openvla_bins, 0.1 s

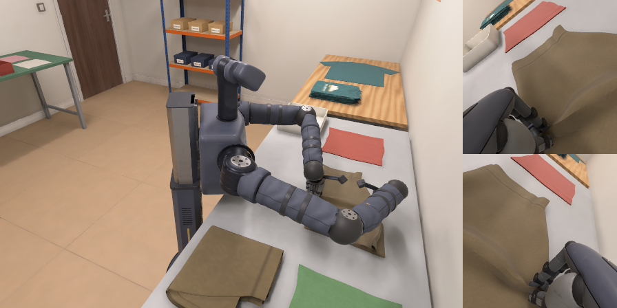R 555 223 1152, -7 81 58, 41 -50 76, 1, tips 14 34 125, 21 49 125, 5 52 126, -13 47 122, -28 49 109. L 363 174 1221, 6 84 53, -42 51 -76, 1, tips 18 -34 125, 22 -51 126, 4 -51 125, -13 -49 123, -27 -49 110. Base. Camera 819, 2 -84 -54

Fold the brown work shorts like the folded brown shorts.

128 127 127 128 128 128 0 128 128 128 128 128 128 128 128 128 128 128 128 128 128 128 128 127 127 128 128 128 0 128 128 128 128 128 128 128 128 128 128 128 128 128 128 128 128 128 128
